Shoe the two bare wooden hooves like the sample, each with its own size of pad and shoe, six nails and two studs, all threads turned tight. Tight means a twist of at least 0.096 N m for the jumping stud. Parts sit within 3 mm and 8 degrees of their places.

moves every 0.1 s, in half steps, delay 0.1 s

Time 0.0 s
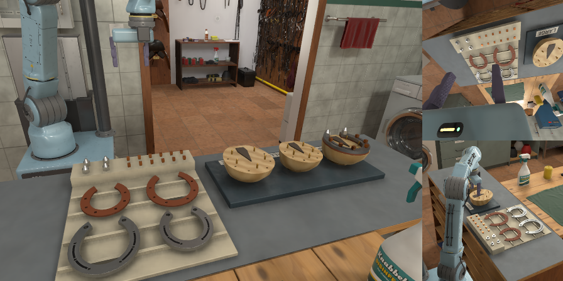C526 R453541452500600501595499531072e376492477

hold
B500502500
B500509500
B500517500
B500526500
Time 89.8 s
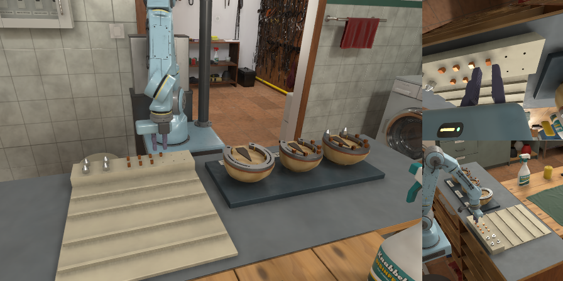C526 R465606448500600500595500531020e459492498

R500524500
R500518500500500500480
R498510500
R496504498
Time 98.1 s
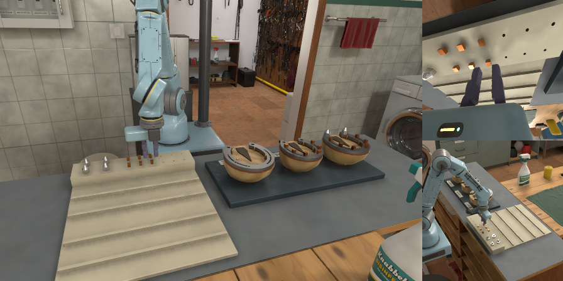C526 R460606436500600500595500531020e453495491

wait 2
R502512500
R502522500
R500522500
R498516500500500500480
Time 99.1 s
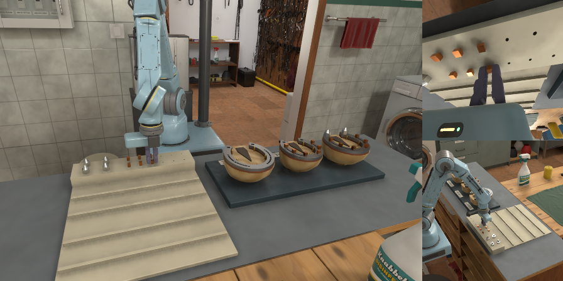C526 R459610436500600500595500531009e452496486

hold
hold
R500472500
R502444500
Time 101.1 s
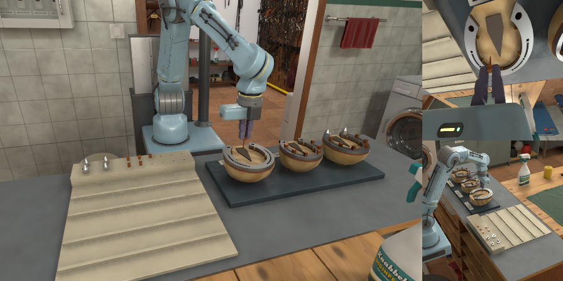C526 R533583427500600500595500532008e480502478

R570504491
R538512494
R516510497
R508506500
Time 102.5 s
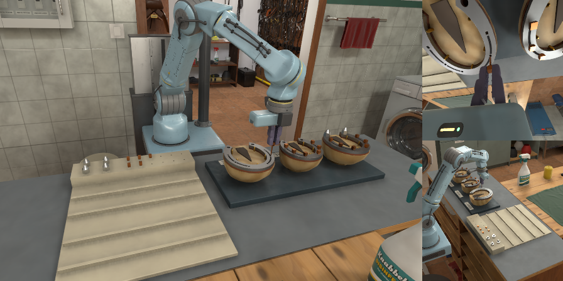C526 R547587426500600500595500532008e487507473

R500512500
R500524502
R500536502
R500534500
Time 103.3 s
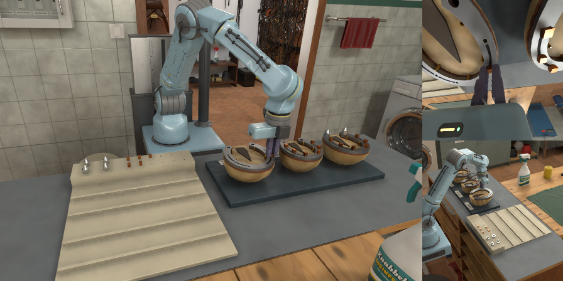C526 R547596426500600500595500532008e488510470

hold
R500502500500500500510
R500502500500500500508
hold
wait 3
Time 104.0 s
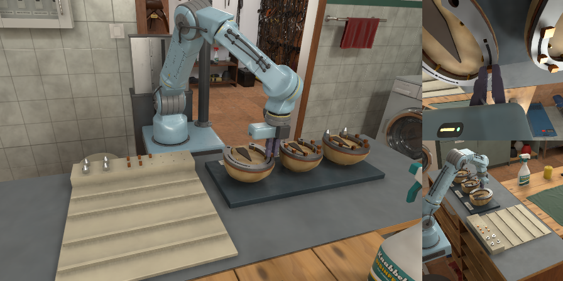C526 R547596426500600500595500532016e488510469

R500498500
R502496500
R504492500
R502480502
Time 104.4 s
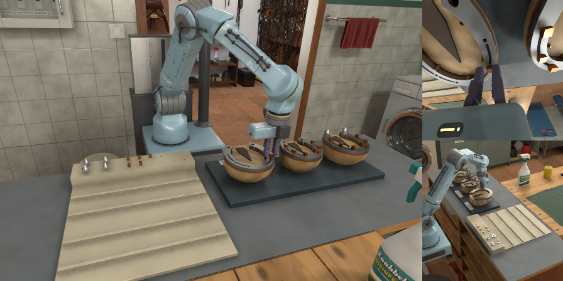C526 R547595426500600500595500531016e488510470

R496472502500500500504
R470478507
R443492513
R415496518
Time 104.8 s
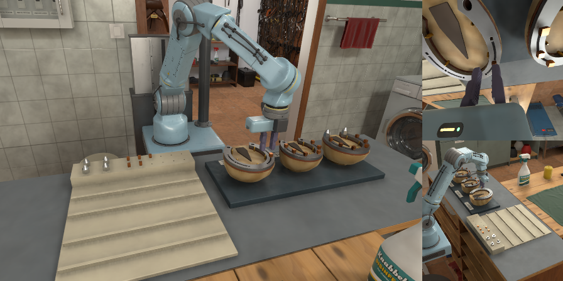C526 R541591428500600500595500531020e483506474

R401498521
R397500523
R395500525
R395502523
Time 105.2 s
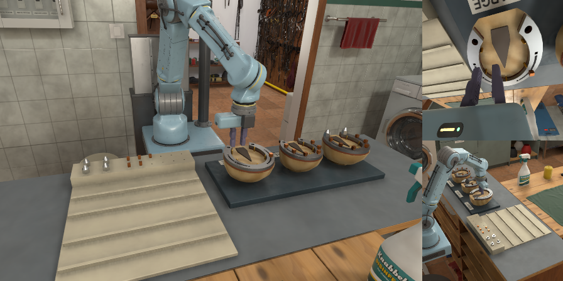C526 R519591432500600500595500531020e471498484

R393504523
R393512523
R397518525
R399524523
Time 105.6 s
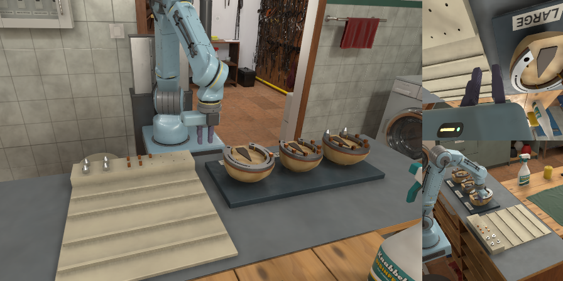C526 R495593437501600500595499531020e463493494

R397526523
R397526523
R399526523
R401526523
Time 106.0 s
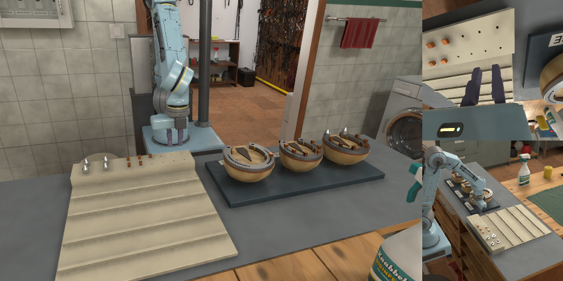C526 R472599442501600500595499531020e457492499

R407524521
R435522513
R466520508
R486514505
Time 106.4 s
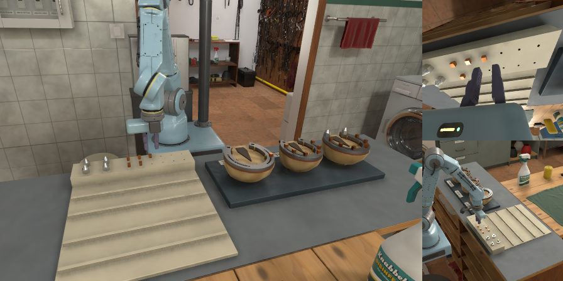C526 R458604445501600500595500531020e453492498

R492506502
hold
hold
hold
hold
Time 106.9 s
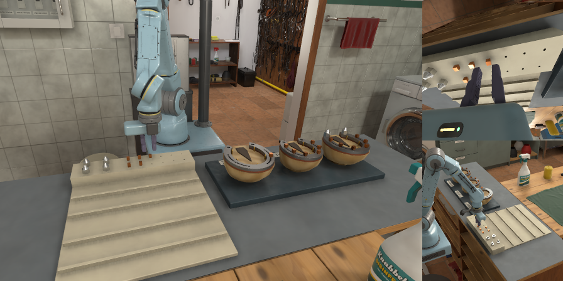C526 R457605445500600500595500531020e453492498

hold
R500512500
R500524500
R500526500
R500518500500500500480
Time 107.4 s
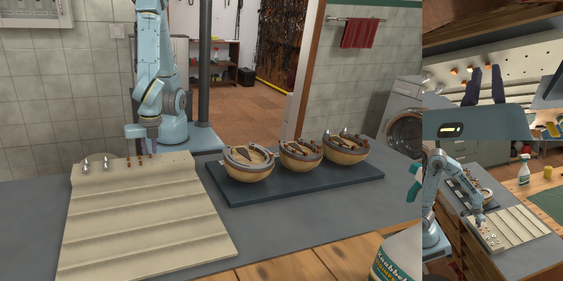C526 R457609445500600500595500531020e452493494

R496510500
R494502498
hold
hold
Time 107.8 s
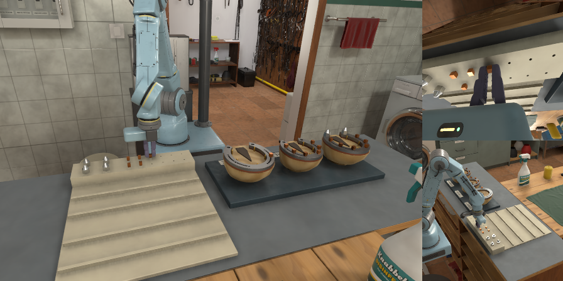C526 R456610445500600500595500531008e452494493

hold
R500476500
R502448500
R506424498
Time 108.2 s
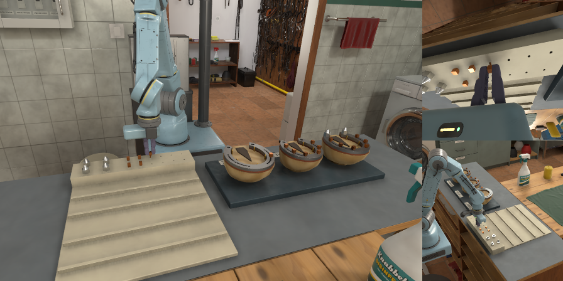C526 R456605445500600500595500531008e453492498

R516414493
R543428484
R573454474
R591472468
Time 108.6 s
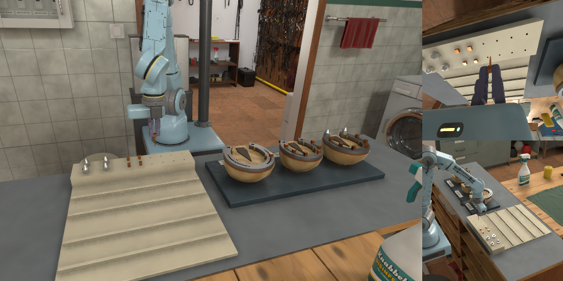C526 R465590442500600500595500531008e457490507

R597480467
R597486467
R597486467e508510456
R595484467e510512451
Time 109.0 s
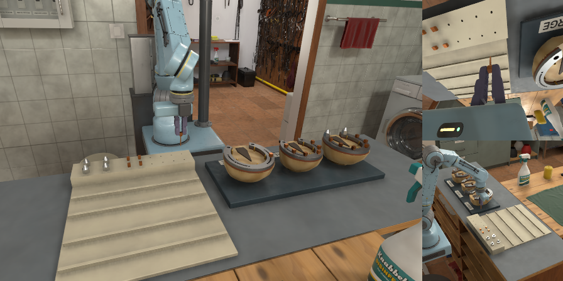C526 R487586435500600500595500531008e460492499

R594484465e518516449
R599486467e524518449
R599488467
R595492467
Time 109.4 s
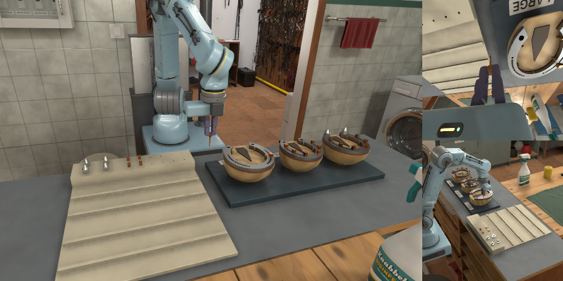C526 R508582428500600500595500531008e465496487

R597496467
R597500467
R597502467
R595502467
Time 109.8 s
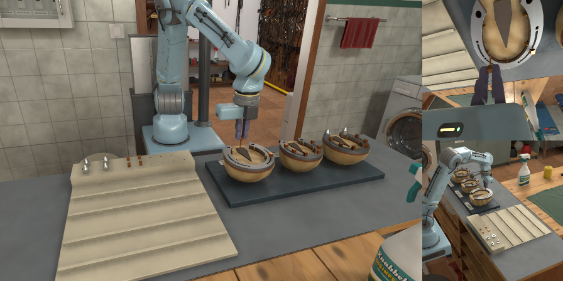C526 R530582421500600501595500532008e476503475

R583504470
R555514481
R526520491
R508516496
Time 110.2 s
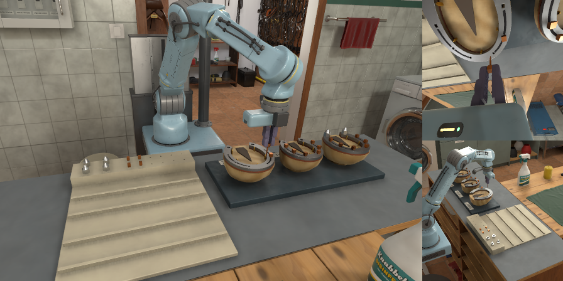C526 R542584417500600500595500532008e484510468

R504510498
hold
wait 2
R500500500
hold
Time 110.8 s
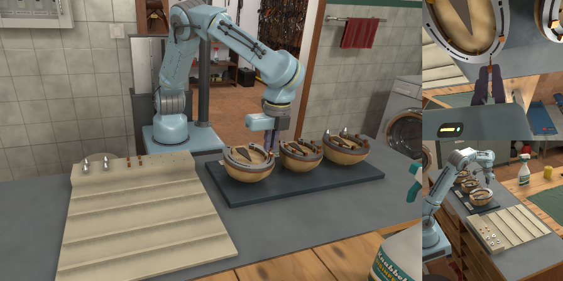C526 R543585417500600500595500532008e484510467

hold
R500502502498500498500
R500506504
R498508502500502498500
R500508498
R500510498
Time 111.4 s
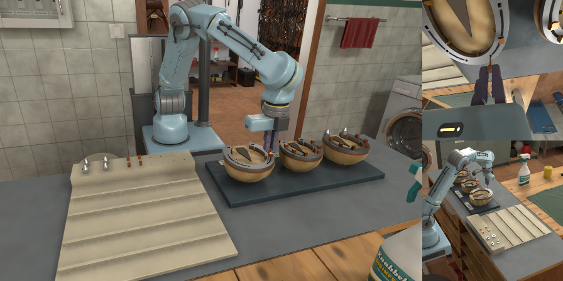C526 R543587417502600500595499531008e484510467

R500514500
R500526502
R500536502
R500532500
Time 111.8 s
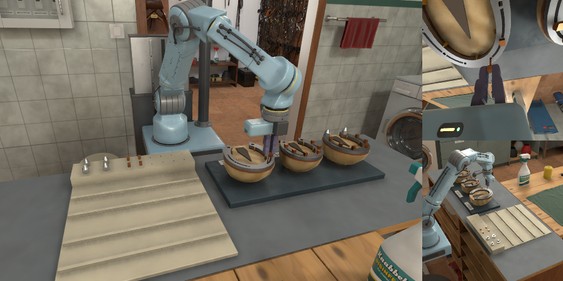C526 R543591417502600500595499531008e485511466

R500524500e497510488
R500514500
hold
hold
